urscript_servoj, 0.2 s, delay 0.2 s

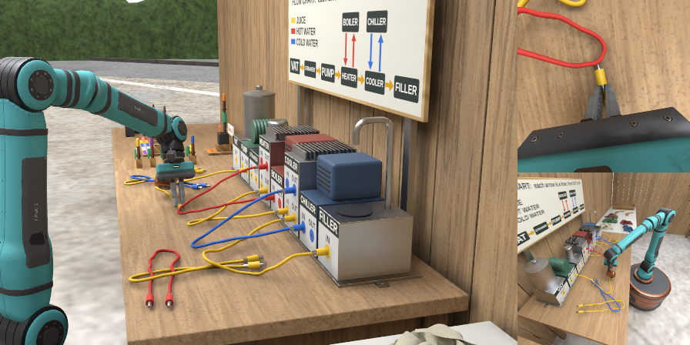R joints -41 1 114 -18 81 -43, 494 285 16, 0 -40 -92, -100 1 -1, 8. Base. Camera 180 -1420 536, 31 92 -24, 95 -32 -1
servoj([-0.7117, 0.0143, 1.9927, -0.3089, 1.4147, -0.7514])
rq_move(236)
set_base([0.000, 0.000, 0.0000])

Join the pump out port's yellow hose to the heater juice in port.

servoj([-0.7204, 0.0197, 1.9784, -0.3052, 1.4276, -0.7473])
rq_move(255)
set_base([0.000, 0.000, -0.0002])
